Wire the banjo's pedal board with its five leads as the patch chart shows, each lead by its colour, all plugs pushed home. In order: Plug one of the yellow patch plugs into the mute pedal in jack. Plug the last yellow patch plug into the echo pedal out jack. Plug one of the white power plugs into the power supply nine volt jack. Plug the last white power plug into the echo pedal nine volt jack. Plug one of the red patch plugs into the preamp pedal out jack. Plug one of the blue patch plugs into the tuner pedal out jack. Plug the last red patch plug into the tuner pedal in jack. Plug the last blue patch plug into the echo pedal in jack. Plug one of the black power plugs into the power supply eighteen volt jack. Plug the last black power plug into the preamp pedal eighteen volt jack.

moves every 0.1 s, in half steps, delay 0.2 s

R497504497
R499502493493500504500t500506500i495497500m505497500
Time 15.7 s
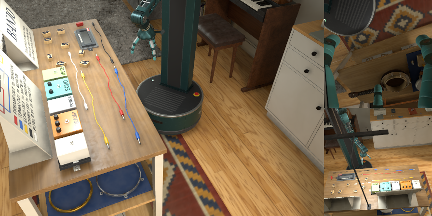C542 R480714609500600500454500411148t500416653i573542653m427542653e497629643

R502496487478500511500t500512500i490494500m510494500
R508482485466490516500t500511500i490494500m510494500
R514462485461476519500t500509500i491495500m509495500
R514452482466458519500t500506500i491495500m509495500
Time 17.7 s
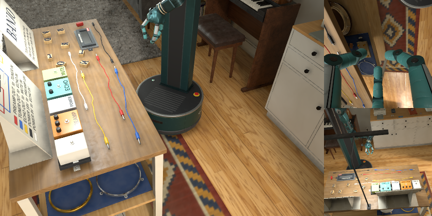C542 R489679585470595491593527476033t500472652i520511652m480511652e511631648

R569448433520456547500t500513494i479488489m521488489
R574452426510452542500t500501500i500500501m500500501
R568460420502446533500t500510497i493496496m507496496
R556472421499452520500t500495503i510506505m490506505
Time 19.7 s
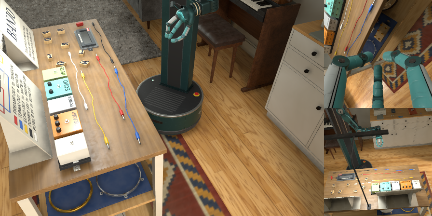C542 R511663557441577475571564529023t500480652i517510652m483510652e525624631

B500500530
B500500543
R503504497500498500500 B500500555
B500500564
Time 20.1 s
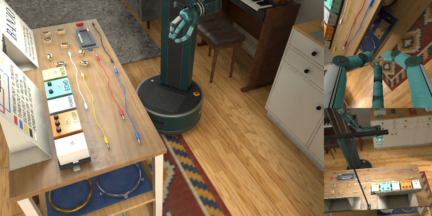C542 R520663557443577471568564534023t500480652i517510652m483510652e529624632

B500500572
R501504497 B500500577
B501500582
B501500583
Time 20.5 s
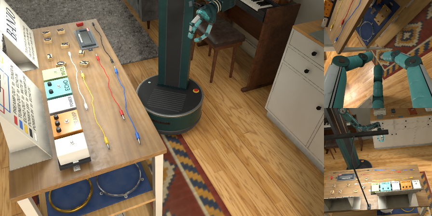C542 R545663559450577460560564548023t500480652i517510652m483510652e538625636

B500500579
B500500573
R481492506 B499500566
B499500558
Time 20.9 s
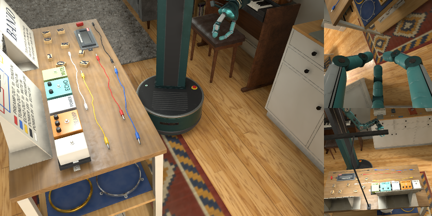C542 R574664568459576450547565560023t500480652i517510652m483510652e544626644

B499500546
R500500500 B500500535
B500500521
R495502492 B501500508
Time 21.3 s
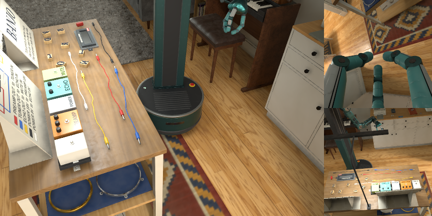C542 R587663578467576444539565566023t500480652i517510652m483510652e548627649

B505500500
R490500497 B512500499
B520500499
B529500500
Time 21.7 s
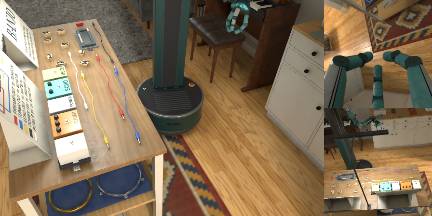C542 R589663577468576444538565566023t500480652i517510652m483510652e549627647

B536500499
B543500500
B549500499
B555500500
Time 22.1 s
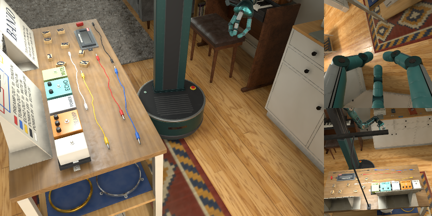C542 R591663563468576444538565566023t500480652i517510652m483510652e551627633

B560500500
B565500500
B569500499
B572500499
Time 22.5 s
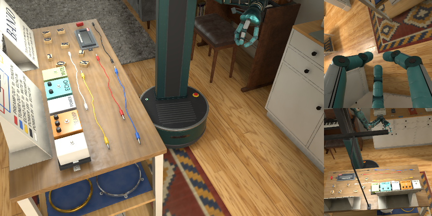C542 R595663539468576444538565566023t500480652i517510652m483510652e555627609

B574500499
B576500499
B576499497
R499508488502502500500 B576499499
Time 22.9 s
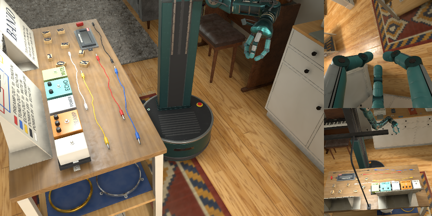C542 R600662510468576444538565566023t500480652i517510652m483510652e561626579

B575500501
B573500502
B570500500
B566500500
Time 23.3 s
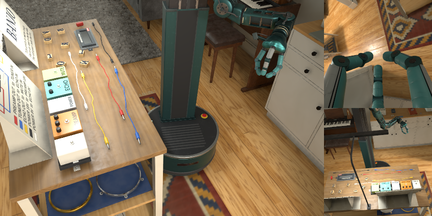C542 R605664478467577445539564566023t500480652i517510652m483510652e567626547

B561500500
R500500504 B556500500
B551500500
B545500500
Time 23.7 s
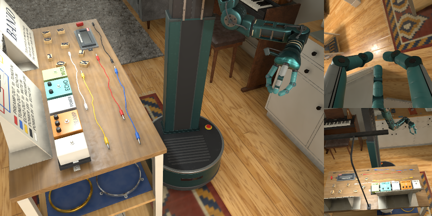C542 R609663453468577445539564566023t500480652i517510652m483510652e572626522

B537500500
B530500500
B522500500
B514500500
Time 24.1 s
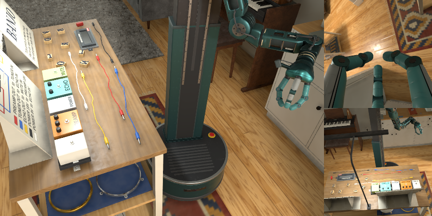C542 R612664437467577445539564566023t500480652i517510652m483510652e574626506

B507500501
B502500498
B500500492
B499500485
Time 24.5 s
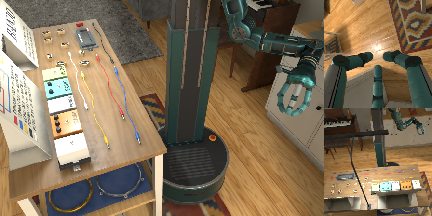C542 R611664432468577445539564566023t500480652i517510652m483510652e576625503

B499500479
B499500474
R498504496 B500500469
B500500463
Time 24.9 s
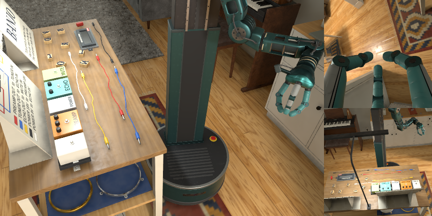C542 R608663431464576446542565564023t500480652i517510652m483510652e576625501

R484504486 B500500458
B500500453
B501500448
R482504488 B501500443
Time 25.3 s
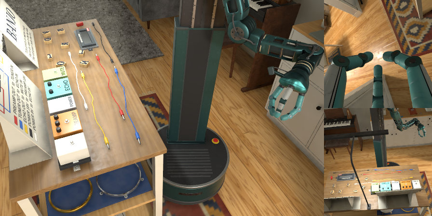C542 R596663424458576450549565558023t500480652i517510652m483510652e569626498

B500500439
B500500435
B500500431
B500500426
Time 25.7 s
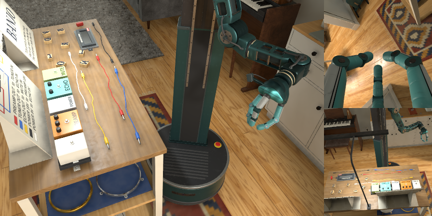C542 R572663415451577459559564549023t500480652i517510652m483510652e562626493

B499500423
B500500420
B500500418
B501500413
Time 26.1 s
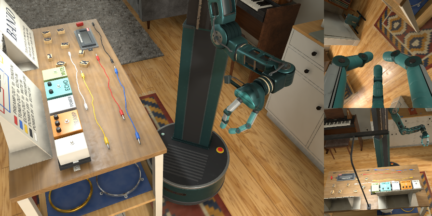C542 R548663412443576470568565535023t500480652i517510652m483510652e552626490

R485504497 B501499411
B501499410
B500499410
B499499409
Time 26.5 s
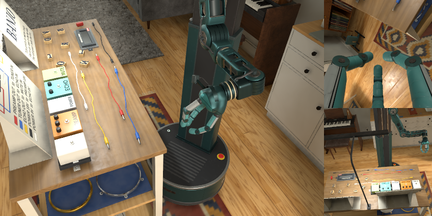C542 R515663414438577485575564517023t500480652i517510652m483510652e540626489

B499499408
B499499408
B500499409
B500499409
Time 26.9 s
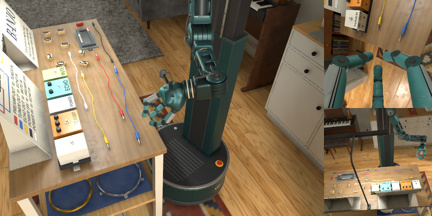C542 R485663426436577502577564498023t500480652i517510652m483510652e528626491

B500499411
B499499412
B499499414
B499499416
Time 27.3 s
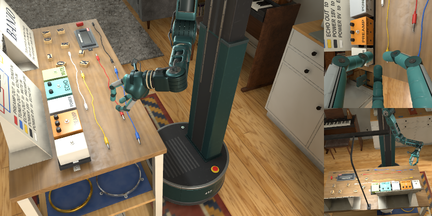C542 R457663446439577517574564478023t500480652i517510652m483510652e516625494

B500500419
B500500422
B500500425
R497506508 B501500426
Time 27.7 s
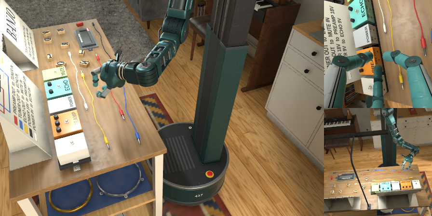C542 R440663465444576532566564462023t500480652i517510652m483510652e508624500

B501500432
B499500437
B499500442
B498500446
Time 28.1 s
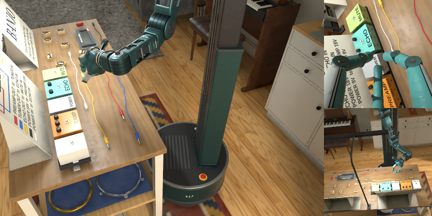C542 R426664488452577542558564449023t500480652i517510652m483510652e502625508

B499500451
R490506502 B499500456
R495504498 B500500461
B500500467
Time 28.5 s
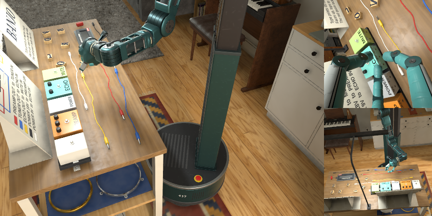C542 R421663505458577549550564442023t500480652i517510652m483510652e498625514

B500500473
B499500479
B500500484
R497504499 B500500490
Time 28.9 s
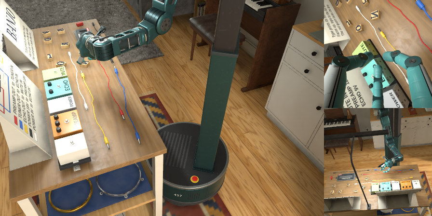C542 R419663514462577552545564438023t500480652i517510652m483510652e497625518

hold
hold
R501502497
hold
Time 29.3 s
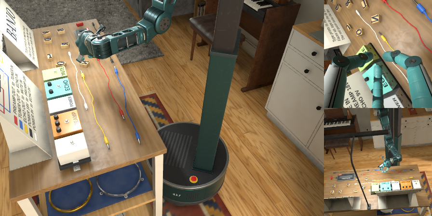C542 R418663517463577553544564437023t500480652i517510652m483510652e496625519

hold
hold
hold
R499512498e500510500
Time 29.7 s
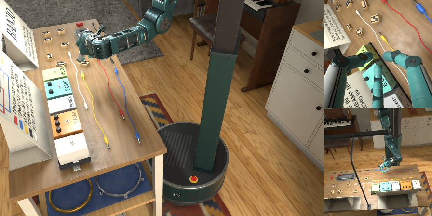C542 R419663516463577553544564437023t500480652i517510652m483510652e496625519

R499528498e500524500
R500544500e500538500
R500554500e500542500
R500556500e500544500
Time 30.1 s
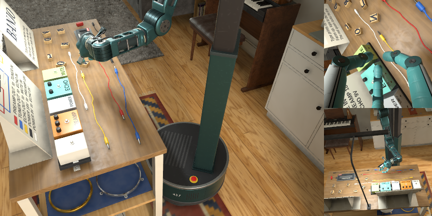C542 R419668516463577553544564437023t500480652i517510652m483510652e496629518

R497550499e500544500
R497546499e500544500
R499546498e500544500
R500542500e500544500
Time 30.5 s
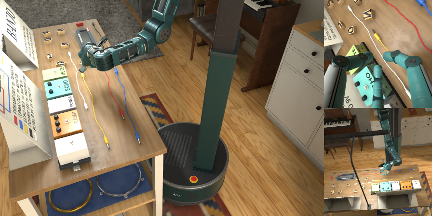C542 R418678516463577553544564437023t500480652i517510652m483510652e496638518

R500530500e501542502
hold
hold
hold
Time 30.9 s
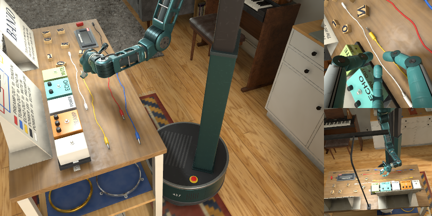C542 R419684516463577553544564437023t500480652i517510652m483510652e496646519

hold
hold
E504501
E522504
E552509
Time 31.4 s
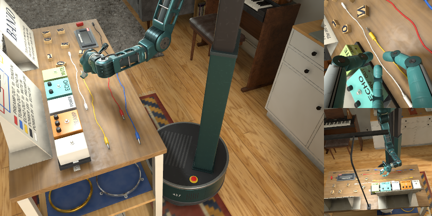C542 R419684516463577553544564437023t500480652i517510652m483510652e496646519

E587514
E617520
E636523
E640524
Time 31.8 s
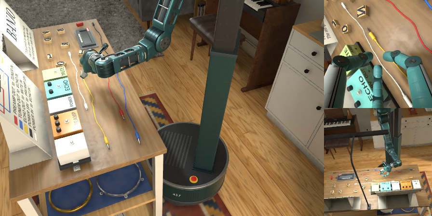C542 R419684516463577553544564437023t500480652i517510652m483510652e496646519

E629522
E604517
E568511
hold
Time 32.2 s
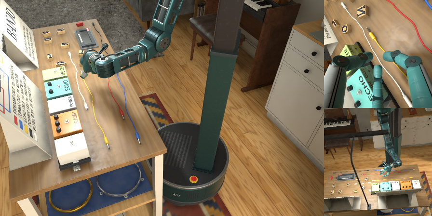C542 R419684516463577553544564437023t500480652i517510652m483510652e496646519

hold
hold
hold
hold
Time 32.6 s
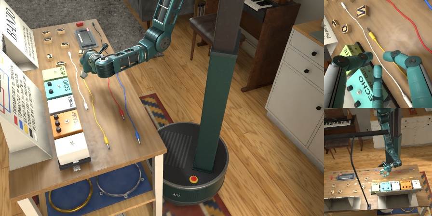C542 R419684516463577553544564437023t500480652i517510652m483510652e496646519

hold
R482506500487504509500
R466512501475508519500
R455512496461512530500
R453512486451514537500
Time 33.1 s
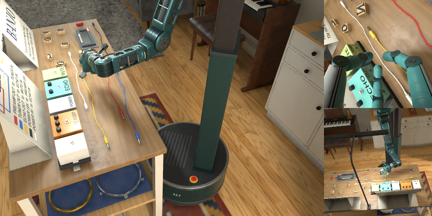C542 R415685516460578547538561431023t500480652i517510652m483510652e495645519

R456506481448518539500
R459502480448520539500
R459494480448522539500
R459490483448524539500
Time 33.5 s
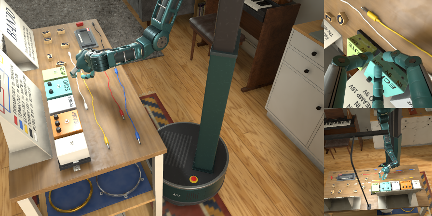C542 R406686513443578525514540409023t500480652i517510652m483510652e494646521

R460486487448526539500
R461482493449526537500
R465480499449528537500
R468478502450530536500
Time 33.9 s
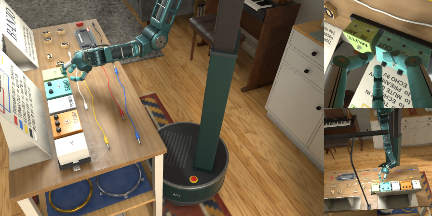C542 R397682509425566510490504401023t500480652i517510652m483510652e493646523

R471476506448532535500
R472474511448534535500
R476474517450536534500
R479474521451536532500
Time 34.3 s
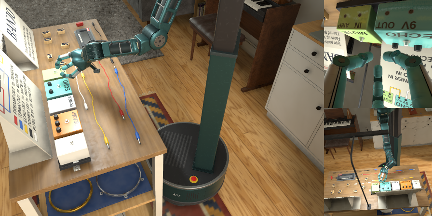C542 R391676511413548507473463411023t500480652i517510652m483510652e493646524

R482476524450538529500
R487478527450538529500
R490482531450540529500
R495486533451540528500
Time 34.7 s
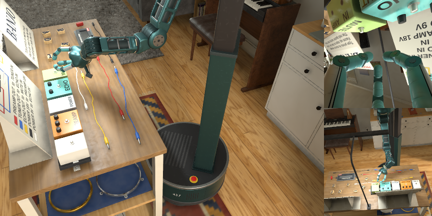C542 R387670516407532518464429439023t500480652i517510652m483510652e492646526

R496488536450542525500
R500490538450544525500
R503494535451544523500
R508500535452544521500
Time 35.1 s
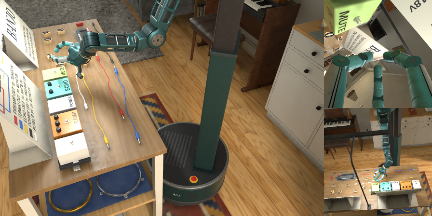C542 R386667524410524536467408479023t500480652i517510652m483510652e491646527

R512504535450544520500
R516508532451546519500
R517512528452546517500
R519516525450546516500
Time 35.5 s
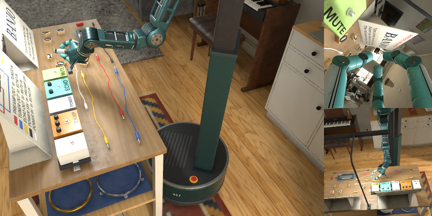C542 R389667531421528555481404521023t500480652i517510652m483510652e491646529

R521520521449546513500
R523524518450548512500
R523526511451548510500
R526528506451548510500
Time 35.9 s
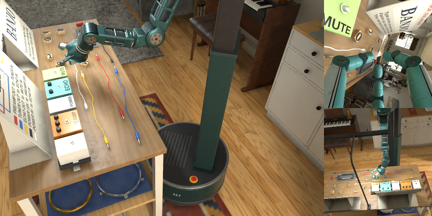C542 R394671536438542566504417556023t500480652i517510652m483510652e491646530

R526528501450548507500
R527530495449546504500
R526530488449546504500
R527532482450546503500
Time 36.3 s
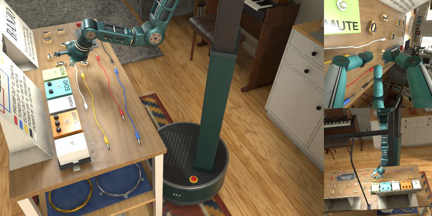C542 R400677537459564565530442576023t500480652i517510652m483510652e490646532

R525532476451544501500
R521536475454540498500
R517542479466530497500
R511546486479520499500
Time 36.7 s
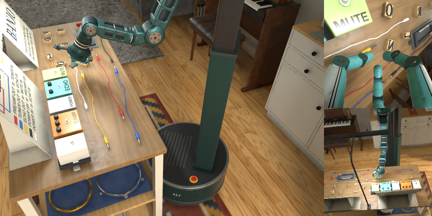C542 R406684532476584550555470578023t500480652i517510652m483510652e491647533

R505532494
hold
R500504500500500500500
hold
